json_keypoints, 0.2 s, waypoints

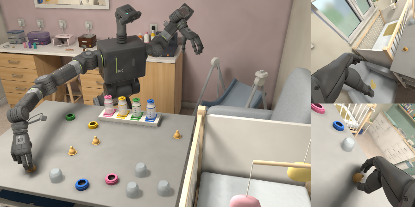R 591 -657 37, 0 0 -100, 99 -16 0, 38, tips 15 20 125, 24 72 126, 6 73 125, -10 41 66, -22 39 59. L 401 287 346, 17 4 -98, -96 -20 -17, 96, tips 15 12 123, 21 -106 124, 4 -106 125, -13 -107 122, -28 -104 102. Base. Camera 1711 -570 848, -79 38 -47, 44 90 -2
{"right": {"points": [591.3, -657.2, 156.9, 562.7, -652.9, 37.0, 619.7, -662.0, 36.9], "thumb": [14.9, 19.9, 124.5], "index": [24.0, 72.2, 125.6], "middle": [6.4, 73.2, 125.3], "ring": [-9.9, 40.6, 65.5], "little": [-21.6, 39.0, 59.3]}, "left": {"points": [380.5, 282.2, 464.6, 345.1, 274.8, 336.3, 456.8, 298.4, 356.6], "thumb": [15.0, 12.0, 123.1], "index": [21.1, -105.6, 124.2], "middle": [4.0, -106.2, 125.3], "ring": [-12.6, -106.9, 121.5], "little": [-28.2, -104.4, 102.2]}, "base": [0.0, 0.0, 0.000]}

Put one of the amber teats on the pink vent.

{"right": {"points": [590.9, -658.0, 141.1, 566.7, -654.1, 21.0, 615.4, -661.9, 21.1], "thumb": [14.9, 23.9, 124.5], "index": [24.0, 66.2, 125.6], "middle": [6.4, 68.2, 125.3], "ring": [-10.0, 40.7, 65.1], "little": [-21.4, 39.0, 59.3]}, "left": {"points": [380.5, 282.4, 464.7, 345.1, 274.8, 336.4, 456.9, 298.4, 356.6]}, "base": [0.0, 0.1, 0.000]}
